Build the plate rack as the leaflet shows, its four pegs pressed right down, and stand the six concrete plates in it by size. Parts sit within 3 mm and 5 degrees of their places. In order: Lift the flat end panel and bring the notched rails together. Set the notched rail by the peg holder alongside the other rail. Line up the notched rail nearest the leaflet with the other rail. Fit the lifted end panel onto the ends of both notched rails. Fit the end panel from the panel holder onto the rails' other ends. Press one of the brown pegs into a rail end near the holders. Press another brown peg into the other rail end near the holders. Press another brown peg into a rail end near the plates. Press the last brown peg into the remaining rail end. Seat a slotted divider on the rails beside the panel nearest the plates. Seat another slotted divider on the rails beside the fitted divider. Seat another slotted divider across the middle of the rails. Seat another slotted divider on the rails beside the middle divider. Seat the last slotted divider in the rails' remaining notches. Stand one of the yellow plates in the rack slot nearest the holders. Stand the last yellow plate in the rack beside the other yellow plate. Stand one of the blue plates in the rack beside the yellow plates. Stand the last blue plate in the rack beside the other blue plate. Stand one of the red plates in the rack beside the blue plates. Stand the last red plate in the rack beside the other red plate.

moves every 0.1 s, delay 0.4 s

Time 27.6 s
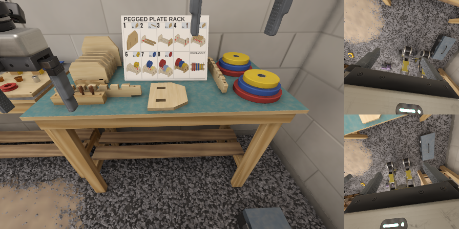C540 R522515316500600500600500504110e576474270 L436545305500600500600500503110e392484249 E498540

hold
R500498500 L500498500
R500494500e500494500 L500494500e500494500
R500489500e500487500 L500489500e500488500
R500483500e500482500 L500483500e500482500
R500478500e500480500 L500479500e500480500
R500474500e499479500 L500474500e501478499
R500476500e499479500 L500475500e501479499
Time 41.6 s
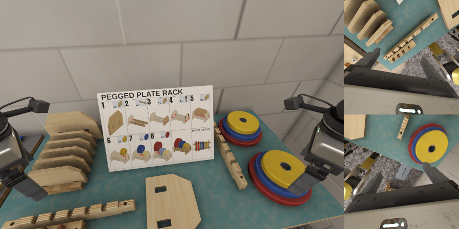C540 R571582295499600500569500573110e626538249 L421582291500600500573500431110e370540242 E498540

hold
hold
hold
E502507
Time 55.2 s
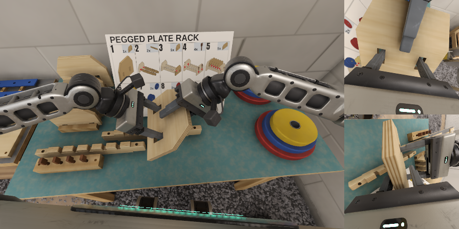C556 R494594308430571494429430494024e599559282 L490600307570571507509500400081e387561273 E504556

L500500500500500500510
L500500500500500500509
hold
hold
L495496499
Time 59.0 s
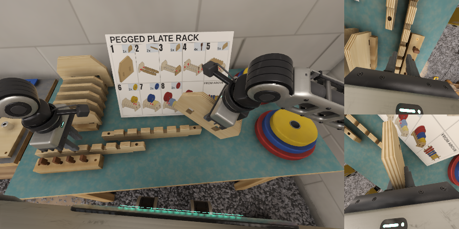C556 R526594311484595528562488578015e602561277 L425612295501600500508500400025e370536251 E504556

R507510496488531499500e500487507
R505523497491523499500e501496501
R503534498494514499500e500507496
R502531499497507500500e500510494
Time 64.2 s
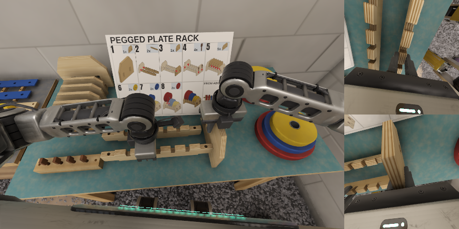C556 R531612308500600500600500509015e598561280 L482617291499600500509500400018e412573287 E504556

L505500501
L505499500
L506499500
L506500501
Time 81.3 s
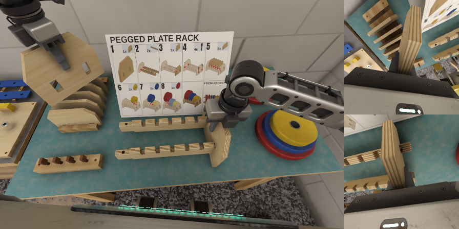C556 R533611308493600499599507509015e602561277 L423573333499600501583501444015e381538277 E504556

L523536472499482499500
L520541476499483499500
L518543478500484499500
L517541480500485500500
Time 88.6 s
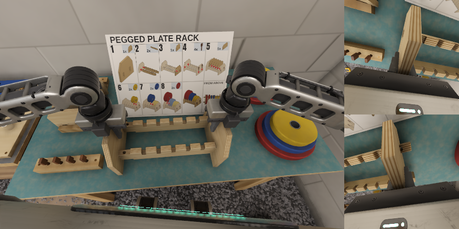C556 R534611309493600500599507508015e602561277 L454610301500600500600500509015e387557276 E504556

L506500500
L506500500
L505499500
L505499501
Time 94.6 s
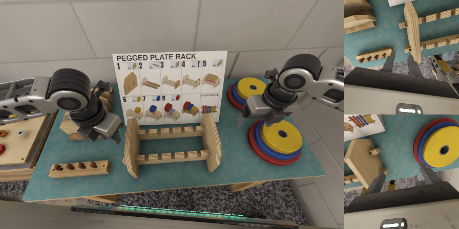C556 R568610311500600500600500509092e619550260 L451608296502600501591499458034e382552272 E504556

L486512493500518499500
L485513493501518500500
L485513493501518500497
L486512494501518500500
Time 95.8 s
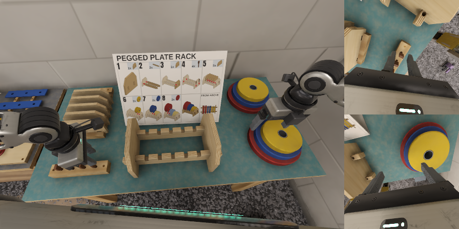C556 R579613312500600500600500508100e622548255 L432625287505600501528500404031e372541254 E504556

L498501499
hold
hold
hold
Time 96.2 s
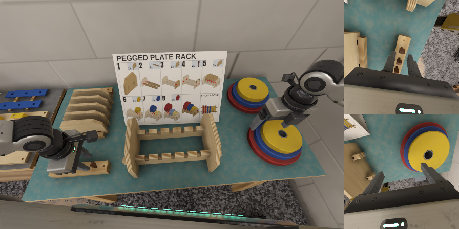C556 R579613312500600500600500508100e622548255 L427629285506600501509501400031e371539251 E504556

hold
hold
L501501501
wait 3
L499506500499501501500
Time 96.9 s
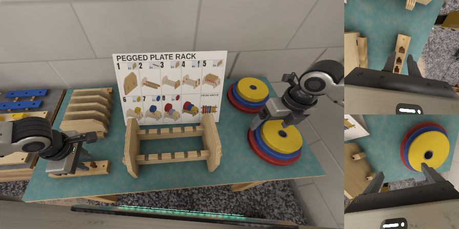C556 R579613312500600500600500508100e622548255 L428629285506600501509501400031e371539251 E504556

L498512500
L499514500
L500512500
L500507500
hold
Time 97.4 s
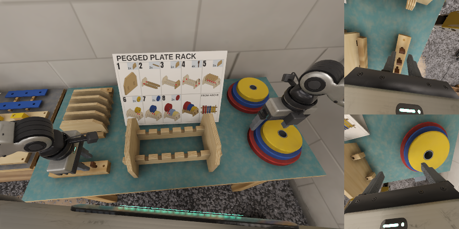C556 R579613312500600500600500508100e622548255 L427632285505600500508500400031e371541252 E504556

hold
L500500500500501500469
hold
L500500500500500500500
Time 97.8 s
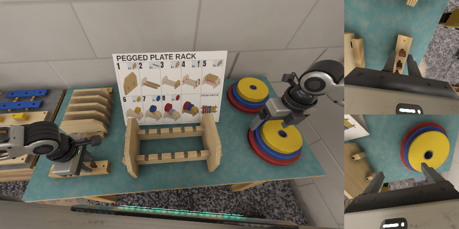C556 R579613312500600500600500508100e622548255 L427635285505600500508500400031e372543253 E504556

hold
hold
hold
L500487500
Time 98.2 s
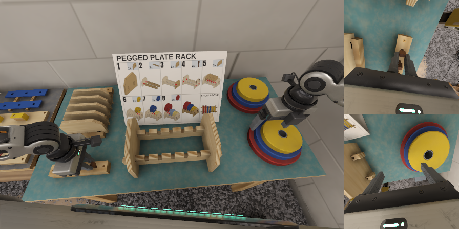C556 R579613312500600500600500508100e622548255 L427635285505600500508500400016e372543253 E504556

L500474500
L502466503
L507466507
L519473519
L531482531
L536485537e519526543
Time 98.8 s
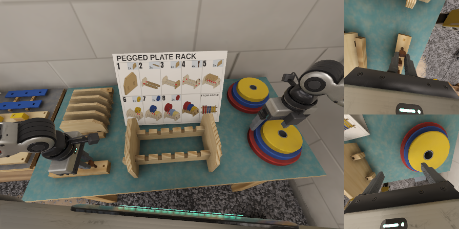C556 R579613312500600500600500508100e622548255 L428625286505600500508500400016e371538251 E504556

L536486538
L535486536
L534487533
L527489528501499500500
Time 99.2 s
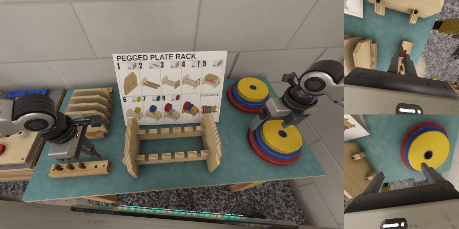C556 R579613312500600500600500508100e622548255 L437617295505600500508499400016e375545263 E504556

L519492519
L510496510
hold
hold
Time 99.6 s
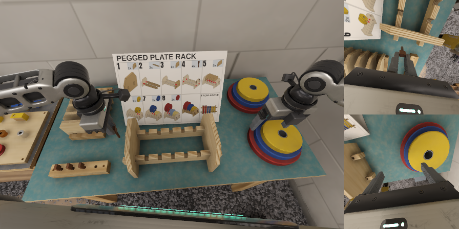C556 R579613312500600500600500508100e622548254 L453610312505600500508500400016e386552279 E504556

hold
hold
L500500500
L500501500
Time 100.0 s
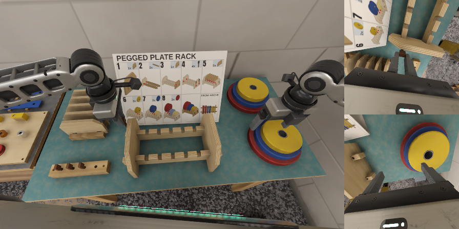C556 R579613312500600500600500508100e622548255 L456609315505600501508500400016e389553282 E504556

L501509500
L503517500
L503518500
L502516500
L501512500
L501508500
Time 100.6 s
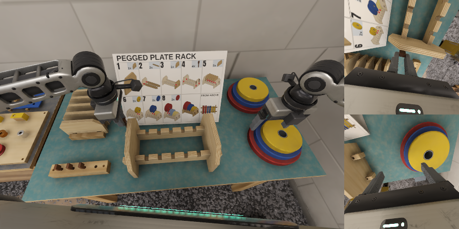C556 R579613312500600500600500508100e622548255 L456613315505600500508500400016e390554282 E504556

L500507500
L500506500
L500504500
hold
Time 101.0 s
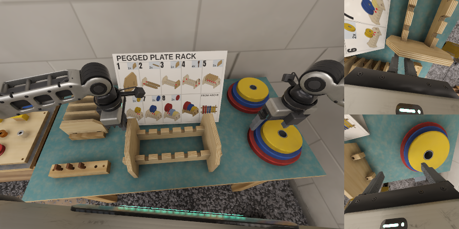C556 R579613312500600500600500508100e622548255 L457618315505600501508500400016e390557281 E504556

hold
hold
L500507500
L500515500
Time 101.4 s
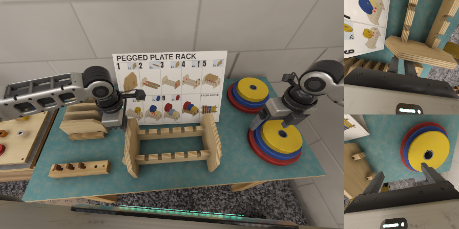C556 R579613312500600500600500508100e622548255 L457620315505600501508500400016e391557281 E504556

L500518500
L500518500
L500520500
L499523500
L499517500
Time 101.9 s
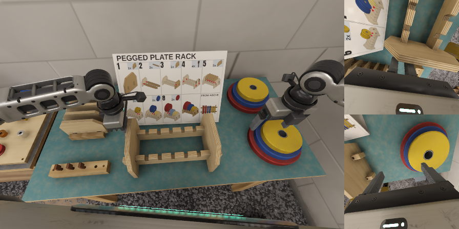C556 R579613312500600500600500508100e622548255 L457624315505600501508500400016e391559281 E504556

hold
hold
L499504500
L499502500500500500513
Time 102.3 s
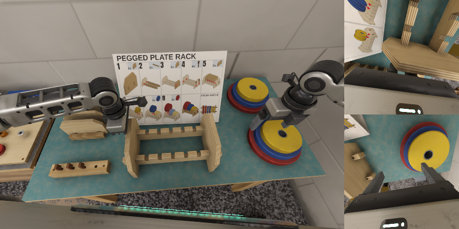C556 R579613312500600500600500508100e622548255 L457630315505600501508500400016e392561281 E504556

hold
L499501500
hold
hold
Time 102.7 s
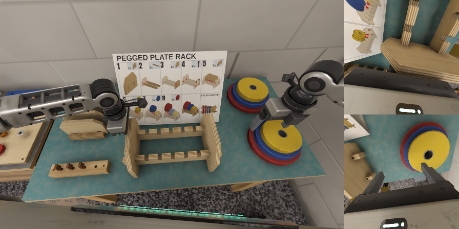C556 R579613312500600500600500508100e622548255 L457630315506600501508500400017e392561280 E504556

L500500500
hold
hold
L497490497
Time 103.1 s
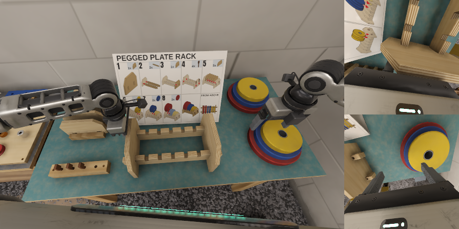C556 R579613312500600500600500508100e622548255 L457630315505600501508500400029e392561280 E504556

L491481493
L478487484
L467499475
L461504471
L461504471
L461504470
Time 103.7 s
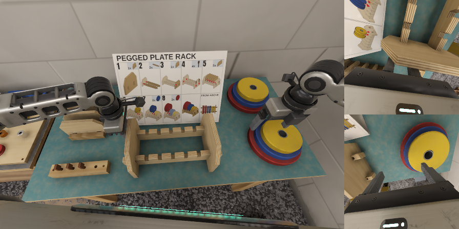C556 R579613312500600500600500508100e622548255 L452625311505600501508500400029e387557276 E504556

L461504470
L462503471499500501500
L465503474
L472503479
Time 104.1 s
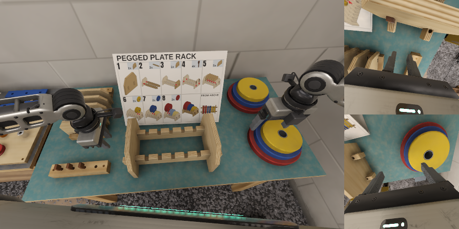C556 R579613312500600500600500508100e622548255 L437627300506600501508501400029e375547261 E504556

L480502485
L490501492
hold
hold
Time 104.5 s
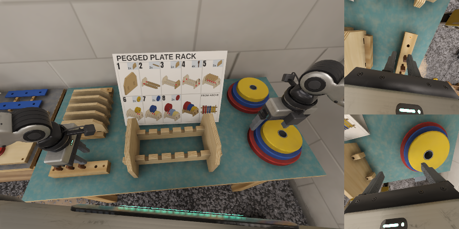C556 R579613312500600500600500508100e622548255 L420628287505600500508500400029e370535248 E504556

hold
hold
L499508500
L499515500500500499500
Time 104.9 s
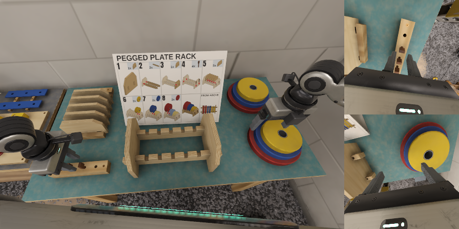C556 R579613312500600500600500508100e622548255 L418628284505600500508500400029e369533246 E504556

L500516500
L500513500
L500508500
hold
hold
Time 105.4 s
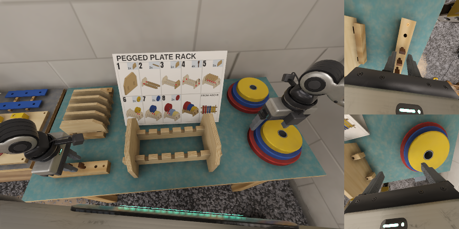C556 R579613312500600500600500508100e622548255 L417633285506600500508500400029e370535248 E504556

L500499500501500500471
hold
hold
hold
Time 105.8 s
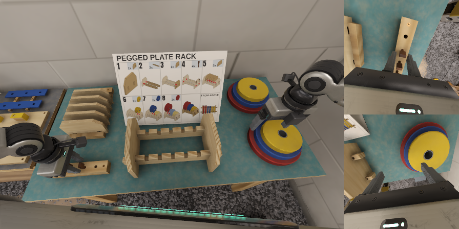C556 R579613312500600500600500508100e622548255 L417635285506600500508500400029e370537248 E504556

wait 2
L500487500
L500474500
L504467500
L511466501
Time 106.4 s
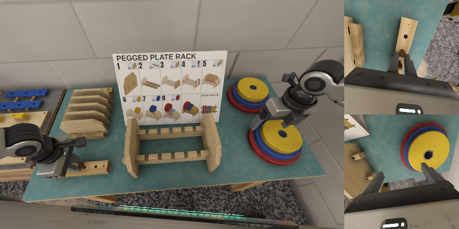C556 R579613312500600500600500508100e622548255 L417635285506600501508500400016e370536248 E504556

L527473503499500500500
L543481505
L551485507
L551486507e516535541
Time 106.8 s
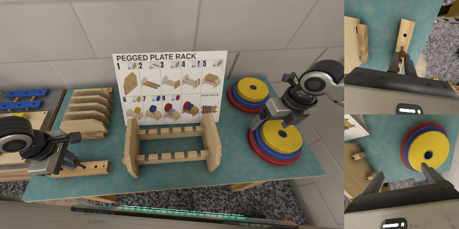C556 R579613312500600500600500508100e622548255 L419624285505600501508501400016e369530245 E504556

L550486506e521532545
L547487506
L539490504
L528493503
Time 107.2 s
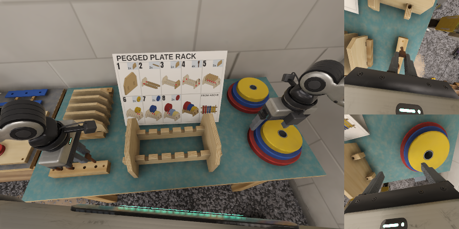C556 R579613312500600500600500508100e622548255 L437615287505600500508500400016e373543258 E504556

L514496501
hold
L500500500
hold
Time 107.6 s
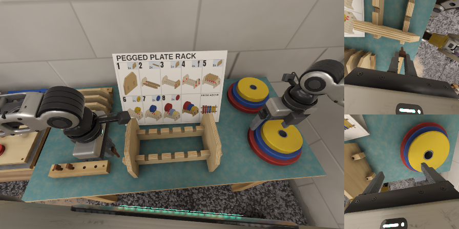C556 R579613312500600500600500508100e622548255 L457609289505600500508500400016e383554274 E504556

hold
L501509500
L502518501
L503519501
L503516500
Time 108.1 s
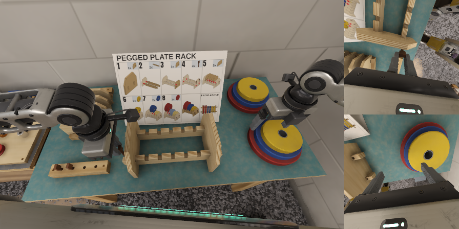C556 R579613312500600500600500508100e622548255 L458609290505600500508500400016e384554275 E504556

L502511500
L500508500
L500507500
L500506500
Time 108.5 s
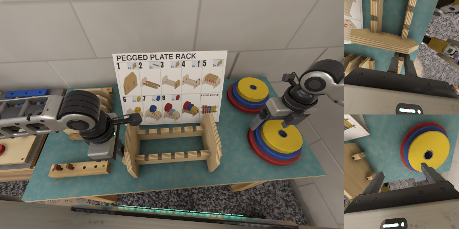C556 R579613312500600500600500508100e622548255 L459617290505600500508500400016e386557274 E504556

L500504500
hold
hold
hold
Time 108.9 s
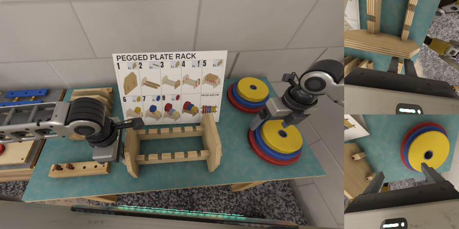C556 R579613312500600500600500508100e622548255 L459620290505600500508500400016e386559274 E504556

L500507500
L500514500
L500518500
L500518500
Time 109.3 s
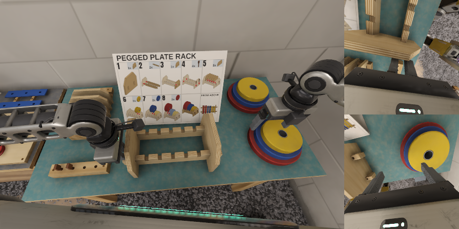C556 R579613312500600500600500508100e622548255 L459620290506600500508500400016e386559274 E504556

L500519500
L499521500
L499516500
hold
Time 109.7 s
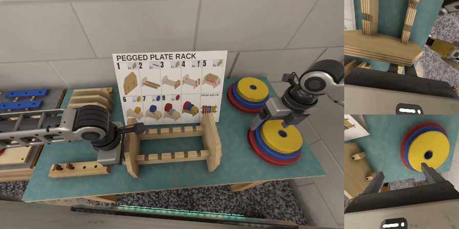C556 R579613312500600500600500508100e622548255 L459626290506600500508500400016e387561273 E504556

hold
L499504500
L499502500499500501513
hold
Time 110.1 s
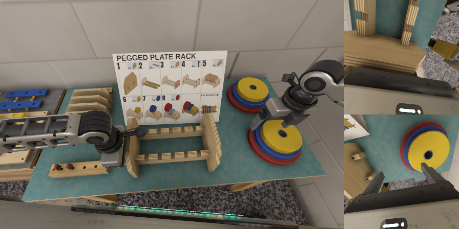C556 R579613312500600500600500508100e622548255 L459630290506600501508500400016e387562272 E504556

L500501500
hold
hold
hold
L497489500
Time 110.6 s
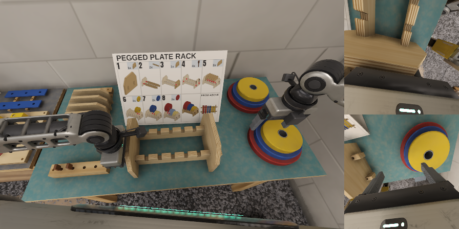C556 R579613312500600500600500508100e622548255 L459630290505600500508499400029e387563272 E504556

L490481499
L474488497501500502500
L460499495500500503500
L453503494500500503500
L452504494500500503500
